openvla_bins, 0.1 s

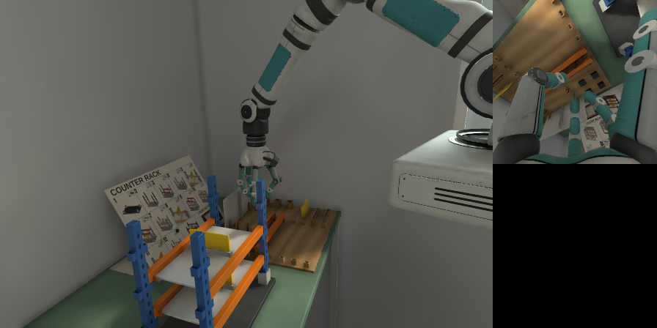R 35 87 974, 4 97 26, -91 -7 40, 37, tips 0 -32 147, 113 -37 129, 14 19 147, -14 19 147, -109 -36 133. Base. Camera 1368, -5 -96 -26

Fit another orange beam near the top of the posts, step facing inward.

135 141 141 128 128 128 47 128 127 128 128 128 128 128 128 128 128 128 128 128 128 128 128 128 128
